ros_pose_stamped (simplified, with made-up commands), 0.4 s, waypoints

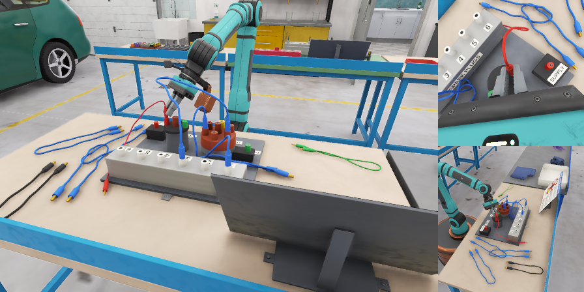R 569 -98 138, 52 -38 -77, -58 -81 0, 11. Base. Camera 1295 345 485, -81 -29 -50, -34 94 0
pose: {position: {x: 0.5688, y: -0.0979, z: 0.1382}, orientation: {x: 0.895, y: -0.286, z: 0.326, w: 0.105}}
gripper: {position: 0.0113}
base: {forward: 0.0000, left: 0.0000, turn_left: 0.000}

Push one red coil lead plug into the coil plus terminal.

pose: {position: {x: 0.5677, y: -0.0973, z: 0.1400}, orientation: {x: 0.895, y: -0.286, z: 0.326, w: 0.105}}
gripper: {position: 0.0263}
